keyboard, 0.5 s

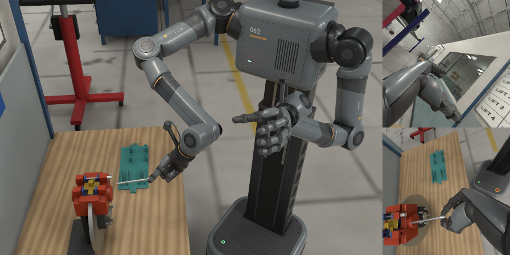R -124 864 879, -74 55 -38, 15 69 70, 0, tips 16 35 123, 24 56 125, 6 45 63, -14 43 56. L 131 535 709, -94 -4 -35, -35 27 90, 96, tips 17 13 122, 29 -106 123, 6 -107 125, -18 -107 121. Camera 1121, 0 60 80, 100 0 0

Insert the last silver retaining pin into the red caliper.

R> a7 s32
